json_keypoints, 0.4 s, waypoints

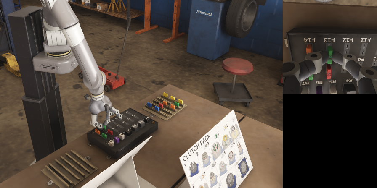R 392 -214 79, 5 10 -99, 45 89 11, 2, tips 0 -13 175, 30 96 176, 0 12 177, -30 95 176. Base. Camera 878 -1318 983, -21 83 -52, 97 26 2
{"arm": {"points": [385.5, -225.7, 198.0, 386.9, -223.4, 77.6, 396.8, -204.0, 80.0], "thumb": [0.0, -13.3, 174.6], "index": [30.3, 95.7, 176.2], "middle": [0.0, 11.9, 177.1], "ring": [-30.3, 94.8, 176.2]}, "base": [0.0, 0.0, 0.000]}

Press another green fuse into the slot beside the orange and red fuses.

{"arm": {"points": [386.3, -225.4, 191.8, 388.2, -222.3, 71.4, 397.2, -204.6, 73.7], "thumb": [0.0, 11.9, 161.6], "index": [30.3, 96.2, 175.6], "middle": [0.0, -27.2, 153.1], "ring": [-30.3, 94.6, 176.3]}}
